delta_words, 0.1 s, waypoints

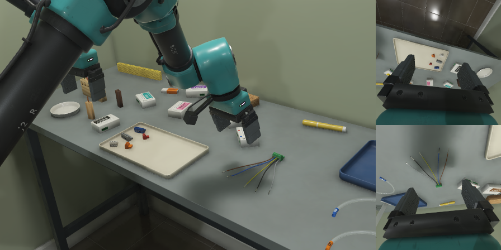R 79 500 911, 24 97 9, -60 8 80, 94. L -289 402 986, 0 100 0, -80 0 59, 94. Camera 1405, -4 46 88, 100 8 0

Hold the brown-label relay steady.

R left 4 down 12 away 52 tipaway 1 tipright 1
